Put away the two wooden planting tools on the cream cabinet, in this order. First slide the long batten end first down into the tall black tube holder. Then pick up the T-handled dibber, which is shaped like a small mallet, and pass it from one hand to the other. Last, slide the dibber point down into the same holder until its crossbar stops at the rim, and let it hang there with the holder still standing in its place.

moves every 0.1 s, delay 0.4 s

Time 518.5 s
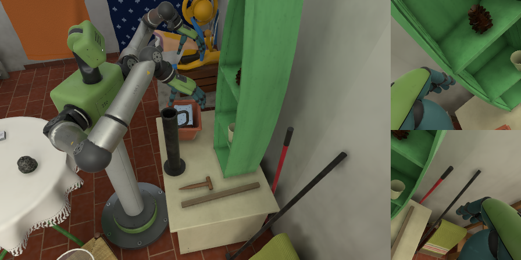C547 R496651423500600501600500508096t515488623i521606624m504606625r487607622l472604602e436635349 L496659527499600500400499491096t515512623i521394624m504394625r487393622l472396602e439651593

hold
Rm500498500
Ri498500500m500481499r500489501l500498501
Ri496500500m500456485r500458494l502476507
Ri495500500m502445462r502437467l506446496
Rm502460457r503450448l507440468
Ri498500500m502483470l505463455
Rl501490465
Rm500499494l500500486
Rm500500495r500501495l500501494
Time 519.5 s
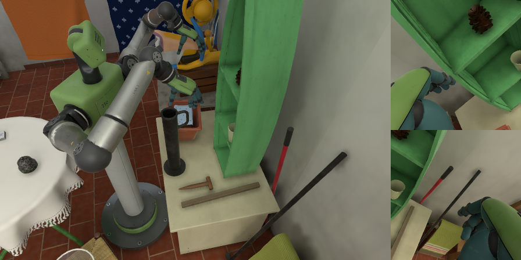C547 R496651423500600501600500508073t515488623i516604624m505547590r489542590l477549597e436635349 L496659527499600500400499491096t515512623i521394624m504394625r487393622l472396602e439651593

hold
Li501500500r500511501l500502501
Li502500500m501500500r500542494l502524507
Li502500500m502500500r502563467l506554496
Lr503550448l507560468
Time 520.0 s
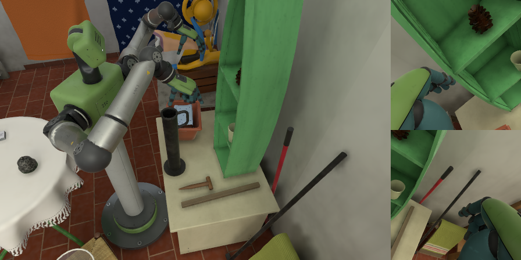C547 R496651423500600501600500508072t515488623i515606624m506543575r490540567l478539560e436635349 L496659527499600500400499491096t515512623i521394624m504394625r487393622l472396602e439651593

Ll505537455
Ll501510465
Ll500500486
Li500502501r500499495l500499495
R499507500500498500500t500506502i500495502 L500500500500502500500t500494501i500509501m500506500l500499497
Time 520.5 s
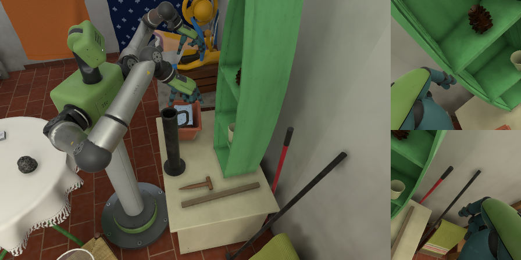C547 R496651423500600501600500508072t515488623i515606624m506543574r490540566l479539560e436635349 L496659527499600500400499491096t515512623i523394624m506394625r490461574l479462576e439651593

R498517499499494499500t500511501i500489501 L499501499500506500500t500489501i500514501m500512500e501507501
R497531497498489498500t500511501i500489501 L498502499500511500500t500488501i501512500m500512500e502513503
R495543497498485497500t500511500i500488500 L497502499500514500500t500487500i501510500m500512500e504519503
R493551497498482496500t500511500i500488500 L497503499500517500500t500488500i500511500m500512500e503519503
R492557496497480496500t500512500i500487500 L497503498500520500500t500488500i500504500m500512500e493512504
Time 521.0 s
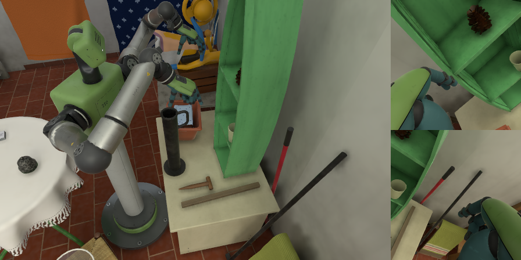C547 R495655423501600500599499513063t515493625i515599625m506543574r490540566l479539560e435638347 L496659527499600500400499495089t515506624i523404626m506400625r490460566l478461560e439653593

R492558496497480496500t500501500i500499500 L497503498500522500500t500494500i500504500m500505500e485505504
R492559496497479496500t500510499i500491499m500500499r500500498l500500499 L497503499500522500500t500496500i500503500m500504500e484504504
R493558496498480497500t500501500i500497500m500501500r500500499l501500500 L497503499500521500500t500495500i500505500r500500499l501500499e487504503
R492558495498480497500t500503500r500500501 L496504499500521500500t500499500i500502500r499500500l501500500e490504502
R492558495497479496500t500505500i500495500m501500500r500500501 L496504499500521500500t500494499i500503499m500504499r500500499l500500499
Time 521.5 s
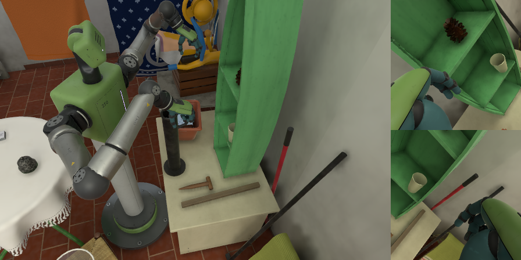C547 R492682421508600497589494545038t515509625i515582625m506543574r490540566l479539560e431657336 L494660526499600500404499530056t515488624i524416626m506418625r490460566l478461560e437660595

R492559495497479496500t500502500i500501500m500499500 L497503499500521500500t500501500i500499500m501500500r500500501l500501500
R492560496497479497500 L497503499500522500500t500502500
R492560496497479497500e484526494 L497504498500522500500
R492559496497479496500e486522496 L497504498500521500500m500499500
R491559495497479496500e487522498 L497504498500522500500
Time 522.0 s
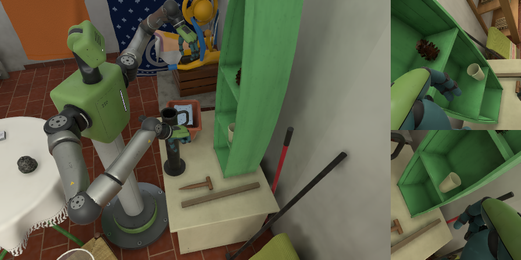C547 R487714419517599497564492576029t515516624i515576625m506544574r490540566l479539560e422677328 L492662526499600500424499565047t515483624i524421625m506421625r490460566l478461559e433662596

R491558495497479496500e491522500 L496504498500522500500
R492559495497479496500e494521502 L496504499500522500500
R492558496498479496500 L497503499500521500500
R491558496498479496500 L497503498500521500500
R491559496497479496500 L497504497500522501500
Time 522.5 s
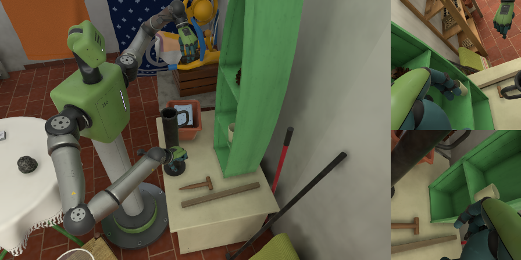C547 R483746417524597500530493595032t515515624i515579625m506543574r490540566l479539560e415691327 L490664525500600500457500590052t515486624i524420626m507419625r490460567l479461559e435665596

R492557496497479496500 L497504498500521501500
R493559496497480497500 L496504498500522500500
R494557498498483497500e506527515 L496503498500521500500
R496557502499488498500e507528518 L497504498500521500500
R500557505499493498500e506531522 L497504498500521500500
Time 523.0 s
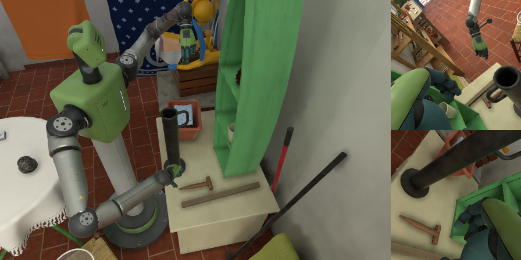C547 R479778415531595506491497600032t515515624i515579625m506543574r490540566l479539560e414704331 L489666524500600500497500600052t515487624i524420626m507419625r490460567l479461559e443667595

R502555507e505531524 L496503499500520501500
R502550507e504529524 L497503499501517501500
R502539506500500500500e503523521 L498503499501513500500
R501529505 L498501499500509500500
R501515502 L499500499500505500500
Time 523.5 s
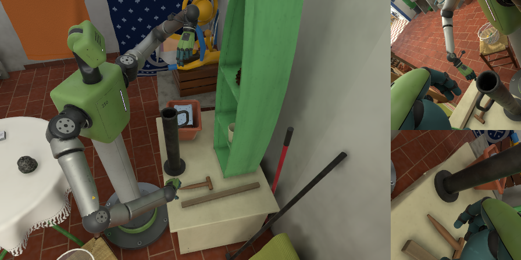C547 R478810416532594510472500596032t515515624i515579625m506543574r490540566l479539560e418720342 L487668523500600499536501593052t515487624i524420626m507419625r490460567l479461559e452669591

R500506501
hold
hold
R504509501t500501500i500499500
R508518501t500505500i500495500m500500499r500500499l500500499
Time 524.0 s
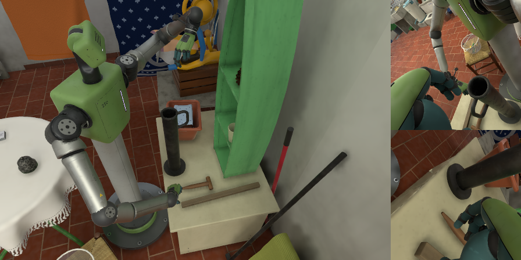C547 R479823418532594510472500596032t515515624i515579625m506543574r490540566l479539560e418728349 L486669523500600500550500587052t515487624i524420626m507419625r490460567l479461559e456671589

R511527503t500501500i500499500m500501500r499500500l499500500
R513531502
R512531503m500500501
R510526502500501499500l501500500
R508521502r501500500l501500500
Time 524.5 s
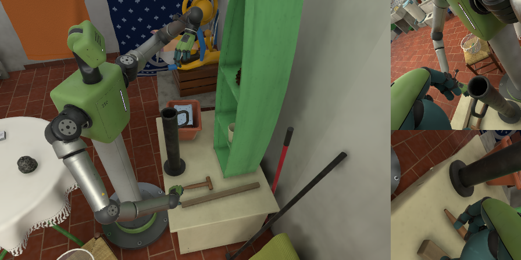C547 R482830419533594510472500596028t515517625i515576625m506543573r490540566l479539559e420733356 L486668523500600500550500587052t515487624i524420626m507419625r490460567l479461559e456671589

R507518502500500500500
R506517502
R504514502
R502508501
hold
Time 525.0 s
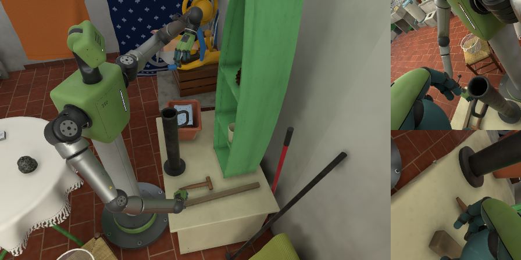C547 R487843420533594510472500596030t515516625i515578625m506543574r490540566l479539560e423741372 L486668523500600500550500587052t515487624i524420626m507419625r490460567l479461559e456671589

hold
hold
Rt500505500i500495500
hold
Rt500505500i500495500
Rt500504500i500495500
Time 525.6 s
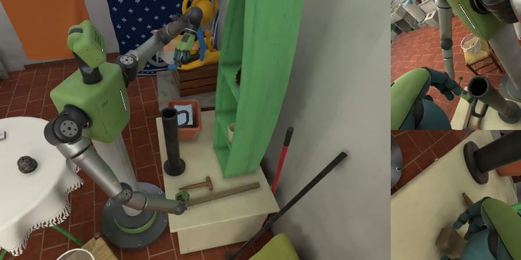C547 R489847420533594509472500596030t515516625i515578625m506543574r490540566l479539560e425742378 L486668523500600500550500587052t515487624i524420626m507419625r490460567l479461559e456671589

Rt500504500
Rt500504500i500495500
Rt500505500i500495500
Rt499500500
Rt500503499i500498499
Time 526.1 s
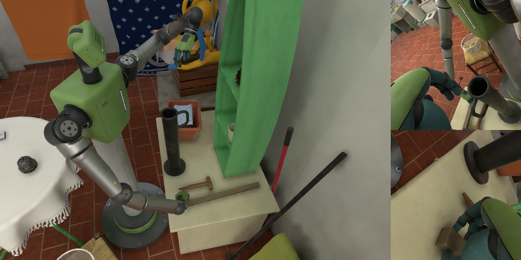C547 R489847420533594509472500596020t515522625i516571625m506543574r490540566l479539560e425742378 L486668523500600500550500587052t515487624i524420626m507419625r490460567l479461559e456671589

Rt500509498i500493498m500500498r500501498l500500499
Rt501514497i501488497m500500497r500500497l500500497
Rt501515496i502486496m500500497l501500497
Rm500500497r500500497
Ri502486496m500500497r500500497l501501498
Rm500500497l500500498
Rm500500497r500500497l500500498
R500500500m500500497l500500498
R502494500500500501500m500500497r499500497l500501498
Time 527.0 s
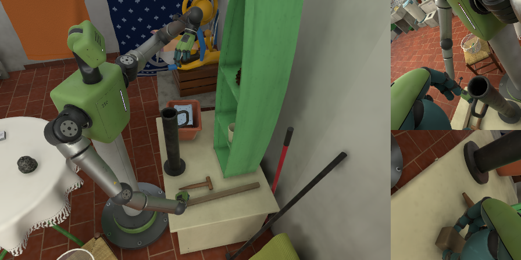C547 R489847420533594509472500596015t515526624i516567625m506543569r491540561l479540556e425742378 L486668523500600500550500587052t515487624i524420626m507419625r490460567l479461559e456671589

R505483501500500502500e505490485
R509469501499500504500m500501497r500501498l500501498
R510457502498500505500
R511449502498500506500
R509446502498500507500m500501499r499501499l500501499e516468473
R509446502498500507500e517467478
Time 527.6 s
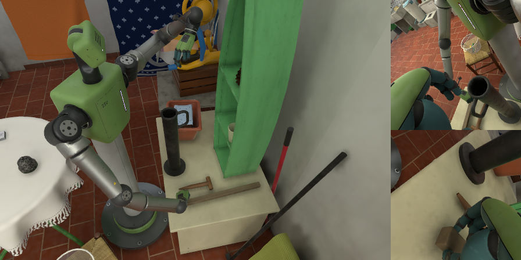C547 R490840420530595509472500596015t515526624i516567625m506544564r490540558l478541552e427739372 L486668523500600500550500587052t515487624i524420626m507419625r490460567l479461559e456671589

R509445502498500507500e516468482
R509446502498500508500r500502499e515470487
R509446503498500508500e516470490
R509446503499500507500e516470493
R510445503499500507500
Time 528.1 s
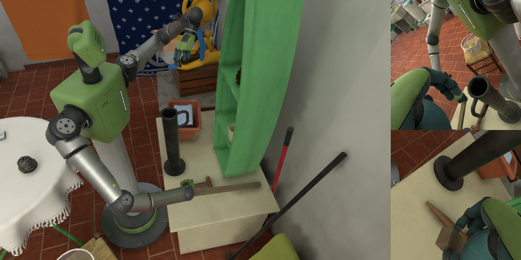C547 R495812422518598505473500596016t515526624i516567625m506545562r490541556l478542551e435722358 L486668523500600500550500587052t515487624i524420626m507419625r490460567l479461559e456671589

R510446502498500508500
R510445503498499509500
R510447503498499509500e517471505
R511445504497500509500e518469508
R512446504497500509500e518471511
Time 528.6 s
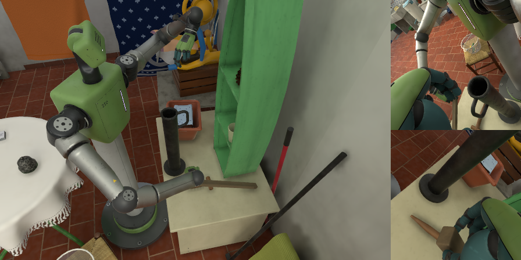C547 R499782423504600501473500596016t515526624i516567625m506545562r490543555l478542551e443706354 L486668523500600500550500587052t515487624i524420626m507419625r490460567l479461559e456671589

R513448504497500510500e518473516
R514449504497500511500e519474520
R512456504498501511500e517479522
R512463503498502511500e515483523
R512471503498504510500e513487523
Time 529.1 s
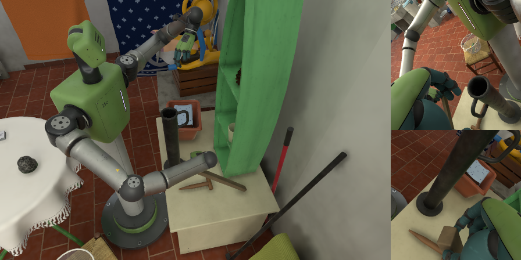C547 R504753424487599496472500596016t515526624i516567625m506545562r490543555l478542551e452691359 L486668522500600500550500587052t515487624i524420626m507419625r490460567l479461559e456671589

R512477504498505510500e512490524
R512482503498506510500
R512485502498507510500
R510487502498508509500
R507481502498510507500
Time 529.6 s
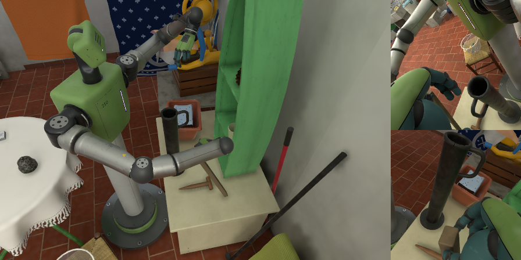C547 R510734426467594494478499597016t515526624i516567625m506545562r490543555l478542551e460682372 L486668523500600500550500587052t515487624i524420626m507419625r490460567l479461559e457671589

R504469500499513504500
R502460498499516501500e492480474
R501457498500517500500e489477469
R500462499500515500500e489480474
R500469499500512500500
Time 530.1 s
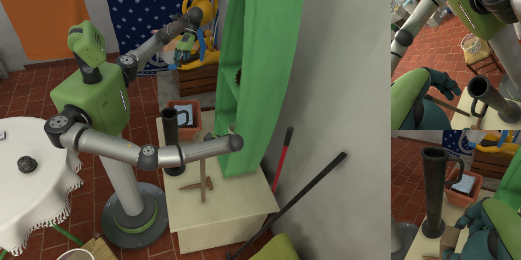C547 R515723427453588498496500600016t515526624i516567625m506545562r490543555l478542551e463678378 L486669523500600500550500587052t515487624i524420626m507419625r490460567l479461559e456671589

R500481499500508500500
R500491499
hold
hold
R500494500
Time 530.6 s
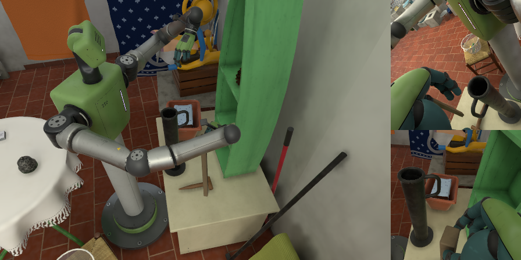C547 R515705427454588509520500598016t515526624i516567625m506545562r490543555l478542551e458669366 L486668523500600500550500587052t515487624i524420626m507419625r490460567l479461559e456671589

R500485500500501500500t503514497
R500471500500502500500
R500458500500503500500e498478500
R499444501500504500500e497469502
R498435502500504500500e496465505
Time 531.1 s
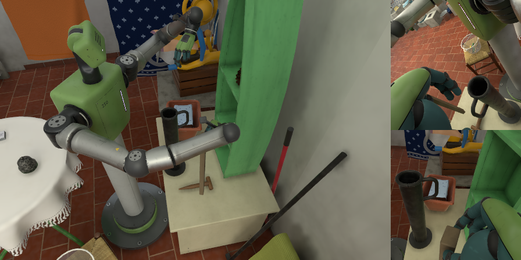C547 R515702427454588510522500598016t515526624i516567625m506545562r490543555l478542551e458668366 L486669523500600500550500587052t515487624i524420626m507419625r490460567l479461559e456671589

R496431504500505500500e496464508
R494430507500506500500e495464510
R491429511500506500500e494464513
R488428515500507500500e493462517
R485429519500507500500e491462520
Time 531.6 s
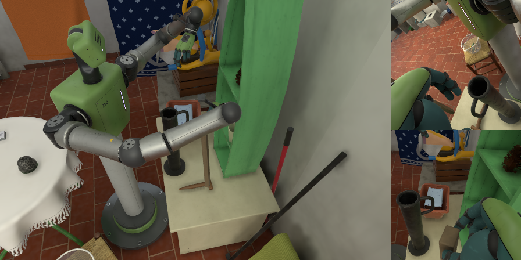C547 R514671428455588514529500596016t516526624i516567625m506545562r490543555l478542551e456652368 L486668523500600500550500587052t515487624i524420626m507419625r490460567l479461559e456671589

R482428522500506500500e490461526
R479430526500506501500e489461532
R477429530500507501500e487461539
R475434533500506500500e485464543
R473440535500506500500
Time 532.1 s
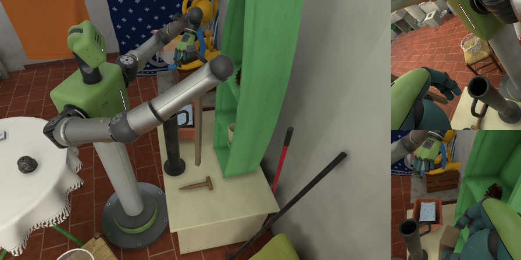C547 R507633437458588519541500591016t516526624i516567625m506545562r490543555l478542551e452631378 L486668523500600500550500587052t515487624i524420626m507419625r490460567l479461559e457671589

R473454536500506500500
R472467537500507500500t500514496
R472480537500507500500
R472491536500506500500e486488486
R474497535501506500500e487489486
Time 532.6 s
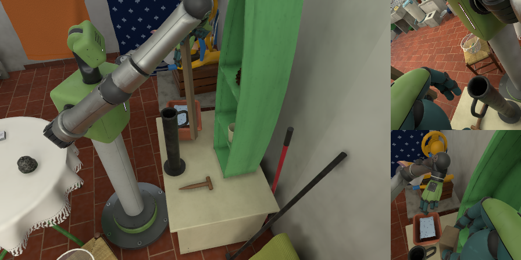C547 R493599455460588524552500586016t516526624i516567625m506545562r490543555l478542551e443613400 L486669523500600500550500587052t515487624i524420626m507419625r490460567l479461559e457671589

R476499532501506500500e488491491
R478499529500504500500e490492497
R481500525500503500500e492493501
R483500523e493494503
R487499518501502500500
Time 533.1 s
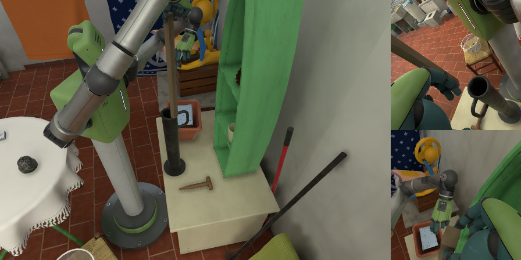C547 R478594475463588529562500579016t515526624i516567625m506545562r490543555l478542551e436606396 L486668523500600500550500587052t515487624i524420626m507419625r490460567l479461559e456671589

R490499514
R492499511t503514497
R495500508
R497500505
hold
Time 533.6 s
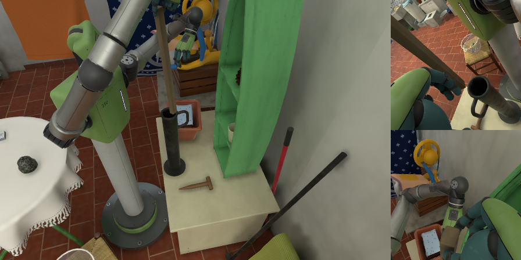C547 R470594486465588531565499576016t515526624i516567625m506545562r490543555l478542551e432603398 L486668523500600500550500587052t515487624i524420626m507419625r490460567l479461559e456671589

R499499501
hold
hold
hold
hold
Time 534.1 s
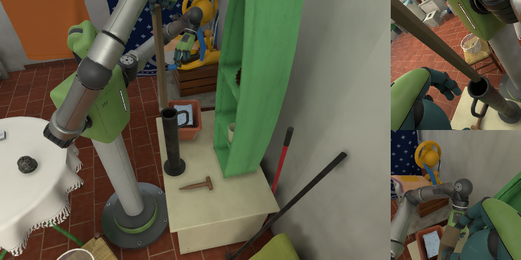C547 R468594489464588531565499576016t516526624i516567625m506545562r490543555l478542551e432603399 L486668523500600500550500587052t515487624i524420626m507419625r490460567l479461559e456671589

hold
hold
hold
hold
Rt500514496
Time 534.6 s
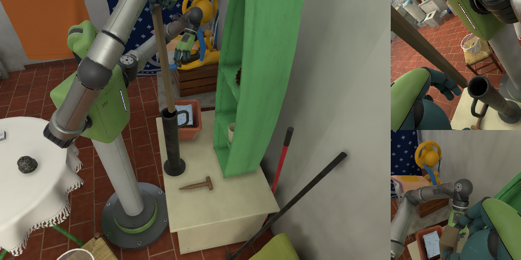C547 R468594489465588531565499576016t516526624i516567625m506545562r490543555l478542551e432603399 L486668523500600500550500587052t515487624i524420626m507419625r490460567l479461559e456671589

hold
hold
R501502499
R503505498
R505506496
